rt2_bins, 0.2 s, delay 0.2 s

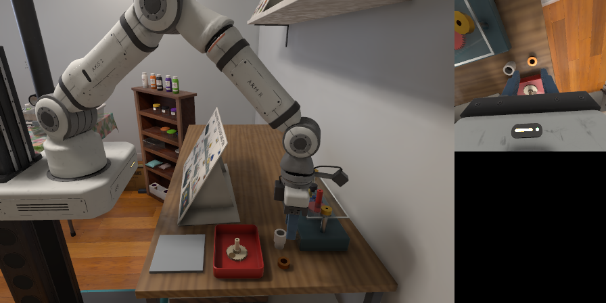R 628 -206 919, 0 1 -100, -21 -98 -1, 42. Base. Camera 459 -706 1324, 4 92 -39, 100 -4 1

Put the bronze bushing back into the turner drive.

0 127 127 108 128 128 132 157 128 128 128
